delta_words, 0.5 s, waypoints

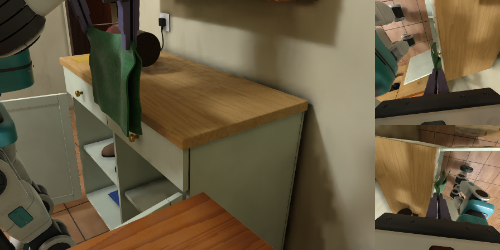R -132 148 783, -11 92 38, -80 14 -58, 5. L -284 148 1001, 33 91 -26, 83 -15 53, 5. Camera 1226, 0 41 91, 100 -1 0

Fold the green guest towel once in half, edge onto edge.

R right 31 down 75 away 21 tipnear 1 tipleft 1 close 3 L right 31 down 74 away 21 tipaway 1 ccw 1 tipleft 2 close 2
